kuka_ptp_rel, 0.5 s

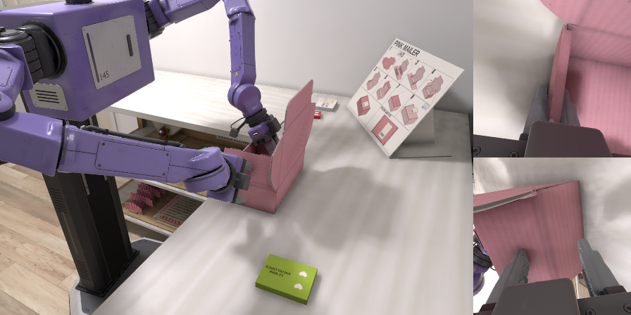R joints 88 56 67 97 -27 -44 23, 513 -125 884, 8 77 -63, -7 -63 -78, 63. L joints 115 14 29 108 -125 -39 127, 547 120 823, 56 -6 -83, -11 -99 0, 13. Torso joints 755. Base. Camera 737 -750 1336, -31 81 -50, 94 34 -3

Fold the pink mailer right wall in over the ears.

R: PTP_REL {A1 12.02, A2 -9.79, A3 -11.06, A4 0.32, A5 -11.17, A6 0.54, A7 18.45}
R: GRIP(63.0)
L: PTP_REL {A1 0.15, A2 -0.02, A3 -0.05, A4 0.08, A5 0.06, A6 0.08, A7 -0.02}
L: GRIP(3.8)
